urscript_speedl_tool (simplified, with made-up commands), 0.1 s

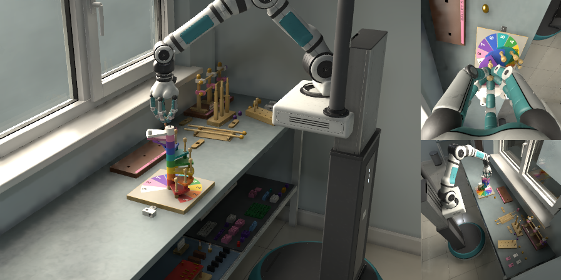R -165 858 2097, 0 100 -1, 33 -1 -94, 9, tips 0 -13 147, 11 -4 147, 7 9 147, -8 10 147, -13 -4 147. Base. Camera 1865, 0 41 91, 100 0 0

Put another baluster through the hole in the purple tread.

speedl(in_tool([0.000, 0.003, 0.021, 0.00, 0.00, 0.00]), a=5)
rq_move(255)
set_thumb([0.000, 0.000, 0.000])
set_index([0.000, 0.000, 0.000])
set_middle([0.000, 0.000, 0.000])
set_ring([0.000, 0.000, 0.000])
set_little([0.000, 0.000, 0.000])
set_base([0.000, 0.000, 0.00])
